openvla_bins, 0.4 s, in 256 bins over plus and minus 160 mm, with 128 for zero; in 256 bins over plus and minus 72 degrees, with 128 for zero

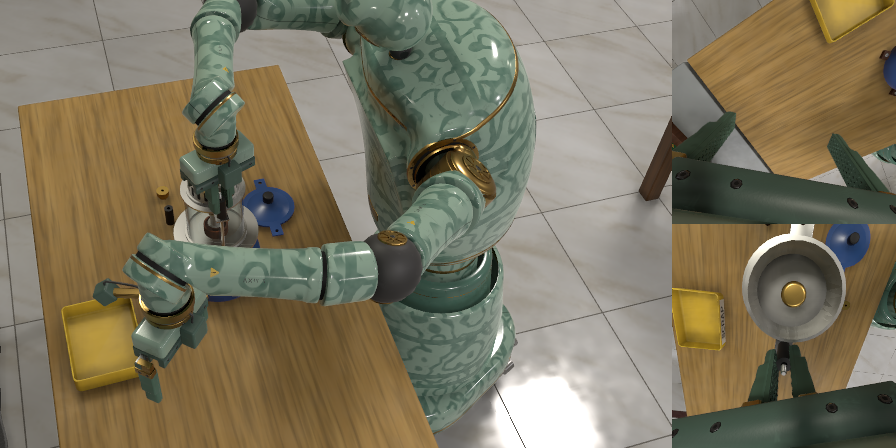R -190 -35 1481, -5 65 76, 78 -45 44, 14. L -220 188 1247, -4 65 76, 42 -68 60, 110. Base. Camera 1361, 5 -66 -75

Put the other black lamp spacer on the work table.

129 112 110 128 128 128 1 128 128 128 128 128 128 255 128 128 128
